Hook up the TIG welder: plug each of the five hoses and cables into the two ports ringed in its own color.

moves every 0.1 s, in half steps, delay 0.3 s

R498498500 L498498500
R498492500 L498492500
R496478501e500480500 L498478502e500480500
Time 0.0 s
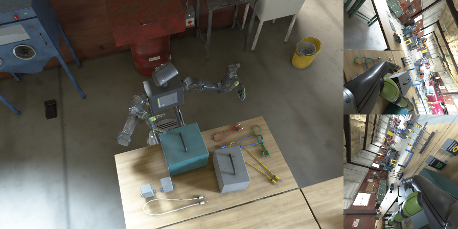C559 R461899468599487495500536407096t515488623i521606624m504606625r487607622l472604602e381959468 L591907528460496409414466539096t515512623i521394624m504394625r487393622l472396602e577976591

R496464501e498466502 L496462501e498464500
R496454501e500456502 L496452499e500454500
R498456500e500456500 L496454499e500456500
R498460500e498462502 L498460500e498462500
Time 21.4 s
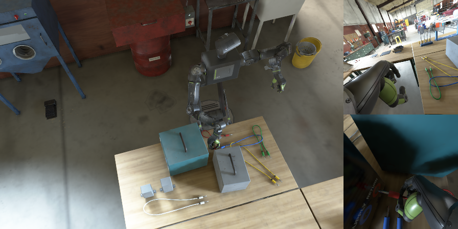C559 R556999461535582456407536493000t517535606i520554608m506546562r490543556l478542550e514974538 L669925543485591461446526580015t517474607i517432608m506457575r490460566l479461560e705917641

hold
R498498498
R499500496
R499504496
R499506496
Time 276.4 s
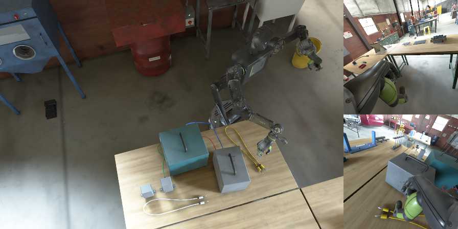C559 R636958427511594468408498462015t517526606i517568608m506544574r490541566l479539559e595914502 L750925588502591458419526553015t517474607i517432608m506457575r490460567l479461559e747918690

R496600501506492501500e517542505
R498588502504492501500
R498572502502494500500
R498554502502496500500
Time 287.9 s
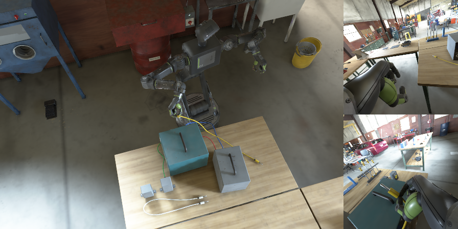C559 R485920491533563430409501458000t518535606i519553608m507545562r489543555l478542550e427913567 L645925589493591459432526569015t517474607i517432608m506457575r490460567l479461559e663919690

R492554564511502506500t500511495i502490494l500499500
R493556560511502506500t500510495
R492560555511500504500t500511495
R487566546511500504500t501510495
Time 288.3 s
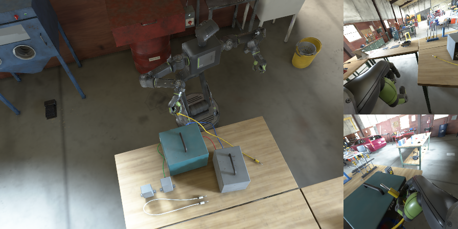C559 R483930503531568434409500458000t518535606i519553608m507545562r489543555l478542550e423914572 L644925589493591459432526569015t517474607i517432608m506457575r490460567l479461559e663919690

R482570533513502506500t500510495
R478574518517502507500
R475576505517502507500
R471578495517502507500
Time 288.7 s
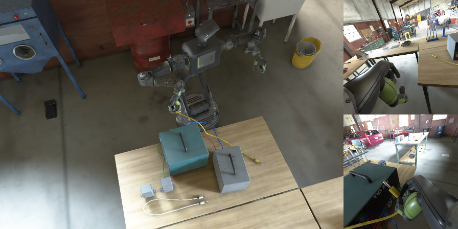C559 R481945514528574439409500459000t518535607i519553609m507545562r489543555l478542550e420916577 L645925589493591459432526569015t517474607i517432608m506457575r490460567l479461559e663919690

R471576491517502507500t500512494i502489493
R472574487517502507500t501513493i502487491
R472574485515502507500t502515492i503485490
R471572482513500506500t502516490i503484488
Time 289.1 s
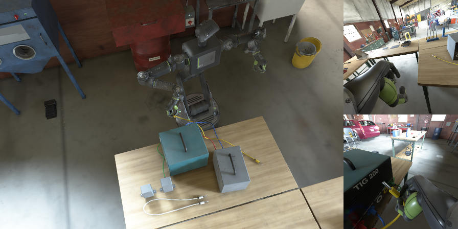C559 R475962515522583448408500460000t517536606i519553609m507545562r489543555l478542550e419917580 L645925589493591459432526569015t517474607i517432608m506457575r490460567l479461559e663919690

R470570478511498506500t503518489i504483487
R473570471511498504500t503519488i504482486
R478568467511496504500t503519489
R484558466507496503500
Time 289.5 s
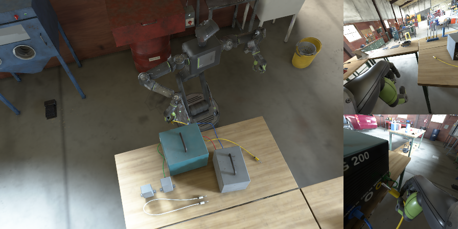C559 R469979511518589458408500461000t517536606i519553609m507545562r489543555l478542550e419918578 L644925589493591459432526569015t517474607i517432608m506457575r490460567l479461559e663919690

R491544470
R498528475e515504476
R499518484t503517490i504483488
R499506492t502513493i503487491
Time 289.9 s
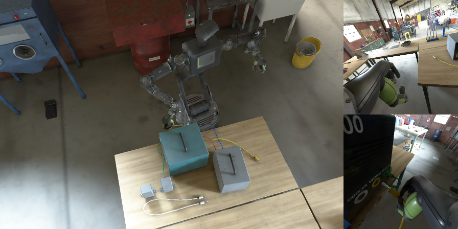C559 R465993504516592464409500459000t517536606i519553609m507545562r489543555l478542550e422921574 L644925589493591459432526569015t517474607i517432608m506457575r490460567l479461559e663919690

Rt501509496i502490494l501501500
hold
hold
hold
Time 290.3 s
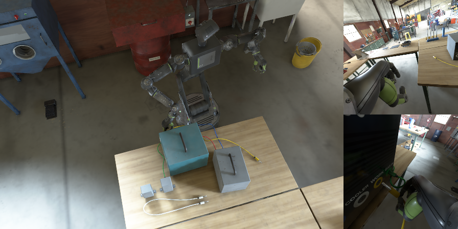C559 R464997500516592464409500459000t517536606i519553609m507545562r489543555l478542550e425922570 L644925589493591459432526569015t517474607i517432608m506457575r490460567l479461559e663919690

R497502495500492502500
R494508489499484504500
R490510486499482506500
R490508488499482506500
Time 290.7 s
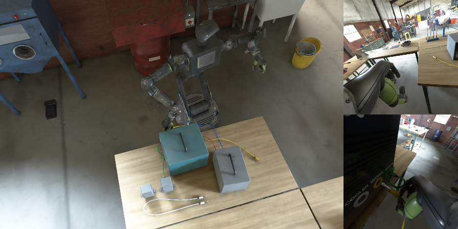C559 R464997500517592464409500458000t517536607i519553609m507545562r489543555l478542550e425922570 L644925589493591459432526569015t517474607i517432608m506457575r490460567l479461559e663919690

R493504493
R496500497500496500500t502511494i502489492l500499500
Rt502513493i502487491
Rt502514492i503486490
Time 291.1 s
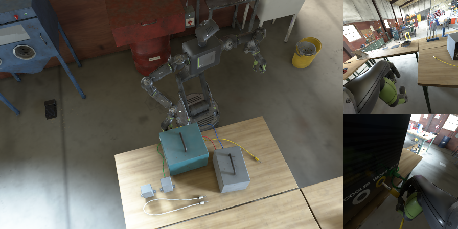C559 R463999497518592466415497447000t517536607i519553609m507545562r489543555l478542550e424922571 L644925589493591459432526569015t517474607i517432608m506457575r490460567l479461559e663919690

Rt502516491i503484489
Rt503518489i504483487
Rt503520488i504482486
hold
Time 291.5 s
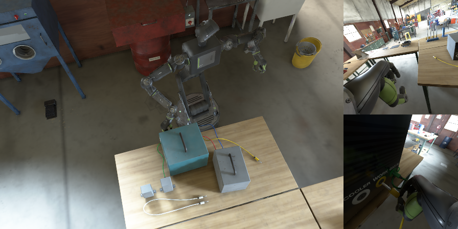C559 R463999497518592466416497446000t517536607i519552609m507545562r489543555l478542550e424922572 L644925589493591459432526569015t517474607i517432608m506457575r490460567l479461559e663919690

hold
R501498496
R499500492
R498504491
R495506493
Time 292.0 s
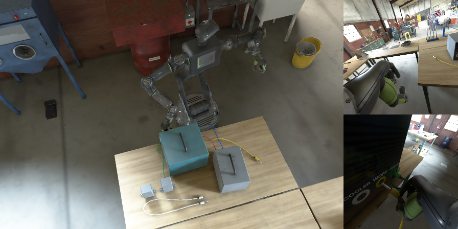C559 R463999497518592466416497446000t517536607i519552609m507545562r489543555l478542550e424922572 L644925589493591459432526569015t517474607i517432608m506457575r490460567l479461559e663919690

R497508495
R497510495t502516491i503485489
R496510497t502511494i503489492l501501500
R496508497i502489493
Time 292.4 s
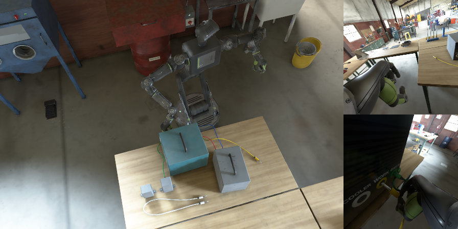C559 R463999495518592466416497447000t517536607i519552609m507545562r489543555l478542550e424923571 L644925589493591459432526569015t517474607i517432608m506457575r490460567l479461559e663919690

R497504495t502513493i503488491
R499502496t502515492i503486490
R501500496t503516490i504484488l500499500
R501500494t503518489i504483487
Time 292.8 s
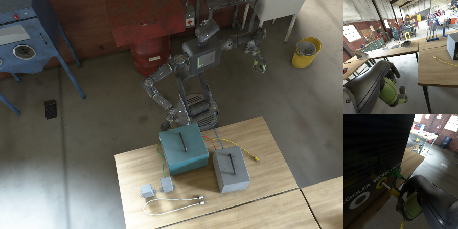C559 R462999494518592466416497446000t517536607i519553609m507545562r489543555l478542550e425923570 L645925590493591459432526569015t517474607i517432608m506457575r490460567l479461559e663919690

Rt503520488i504482486
hold
hold
hold
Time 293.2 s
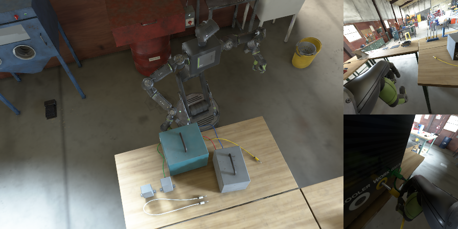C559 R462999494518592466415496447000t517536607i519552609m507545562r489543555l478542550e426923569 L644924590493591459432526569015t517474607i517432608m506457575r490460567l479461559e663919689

hold
R500496510
R500492520
R497494518
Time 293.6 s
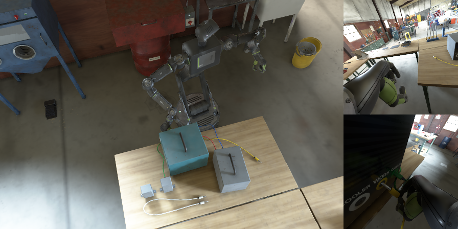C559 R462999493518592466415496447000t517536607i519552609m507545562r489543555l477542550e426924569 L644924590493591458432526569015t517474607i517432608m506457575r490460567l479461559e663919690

Rt503518489i504483487
R499498504t502513492i503487490l501501500
Rt501510495i502490493
hold
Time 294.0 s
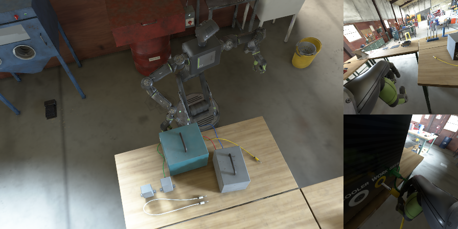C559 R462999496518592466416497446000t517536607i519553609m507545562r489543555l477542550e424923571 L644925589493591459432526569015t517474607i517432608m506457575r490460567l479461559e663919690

hold
hold
R503490505
R505484507
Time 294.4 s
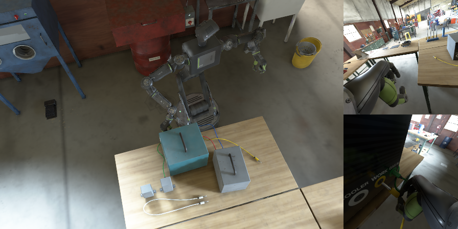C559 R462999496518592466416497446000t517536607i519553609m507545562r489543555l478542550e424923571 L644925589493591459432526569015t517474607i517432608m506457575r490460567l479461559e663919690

R503488507
R501494504
hold
hold
hold
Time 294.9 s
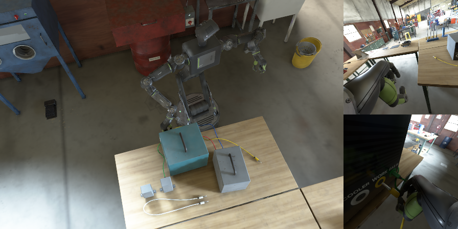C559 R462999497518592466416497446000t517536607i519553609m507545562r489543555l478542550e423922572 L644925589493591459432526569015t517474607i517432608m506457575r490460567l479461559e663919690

hold
hold
R502498502
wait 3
R502500498
R503500496
R501502496
R497506495
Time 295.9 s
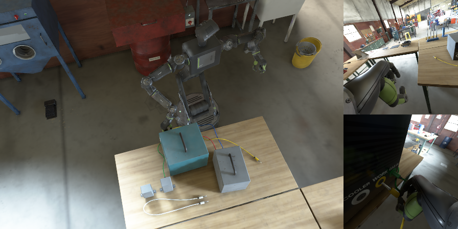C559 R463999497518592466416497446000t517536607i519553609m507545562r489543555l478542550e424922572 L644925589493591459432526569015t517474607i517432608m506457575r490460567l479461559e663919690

R495508495
R495508495
R495510495
R497510493
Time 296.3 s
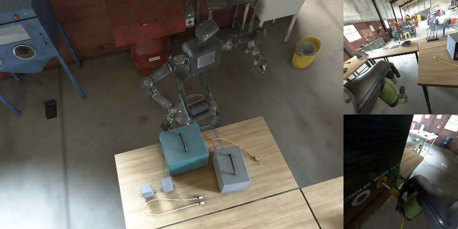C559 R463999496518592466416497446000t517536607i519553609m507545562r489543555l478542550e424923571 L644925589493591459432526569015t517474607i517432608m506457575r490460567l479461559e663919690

R499506494i502489492l500499500
Rt502513493i503487491
R501500494t502514492i503485490
Rt503516490i504484488
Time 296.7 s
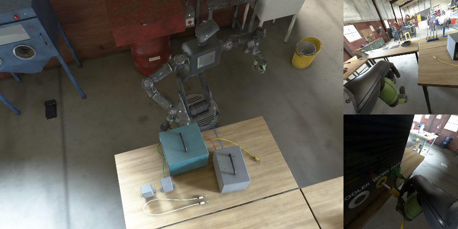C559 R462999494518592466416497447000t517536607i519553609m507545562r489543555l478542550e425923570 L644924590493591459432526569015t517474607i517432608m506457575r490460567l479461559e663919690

Rt503518489i504482487
Rt503519488i504481485
hold
R501500496
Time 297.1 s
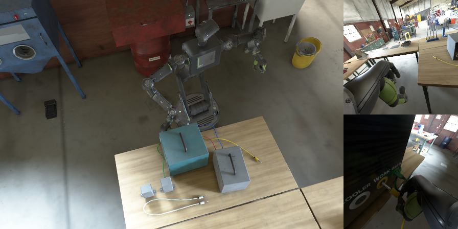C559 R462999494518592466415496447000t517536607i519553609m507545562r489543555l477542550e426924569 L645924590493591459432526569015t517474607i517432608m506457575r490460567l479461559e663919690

hold
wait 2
R498494510
R498490522
R497494518
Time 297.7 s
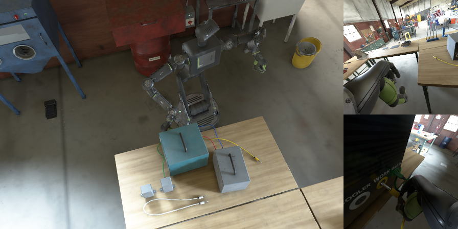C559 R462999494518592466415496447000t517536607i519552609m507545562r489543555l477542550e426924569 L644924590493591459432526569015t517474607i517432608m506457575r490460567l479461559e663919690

hold
R499498504t502516491i503485489
Rt502511494i502489492l501501500
Ri502488492
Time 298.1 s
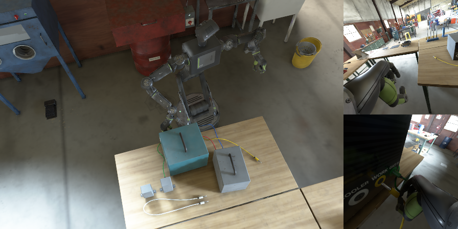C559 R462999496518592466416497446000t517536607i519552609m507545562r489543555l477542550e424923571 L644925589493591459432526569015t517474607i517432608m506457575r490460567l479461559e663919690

Rt502513492i503486490
Rt502515491i503485489
Rt501511494i502488492
R500498502t502513493i503487491
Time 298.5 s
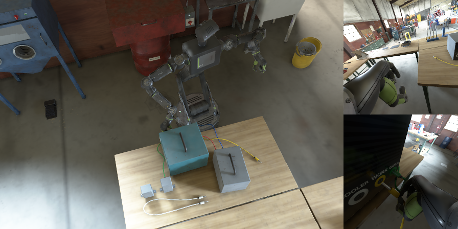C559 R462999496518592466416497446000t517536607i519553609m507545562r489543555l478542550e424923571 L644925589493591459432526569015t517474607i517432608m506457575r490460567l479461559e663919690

R502490500506502503500t502512494i503488492
R504482501509504504500t501510495i502490493
R504486501508504501500
hold
hold
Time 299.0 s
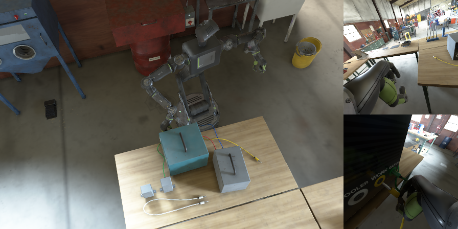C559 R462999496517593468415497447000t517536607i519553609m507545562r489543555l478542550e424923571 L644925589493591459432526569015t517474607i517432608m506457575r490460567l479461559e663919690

R500496502
hold
hold
hold
R502498500
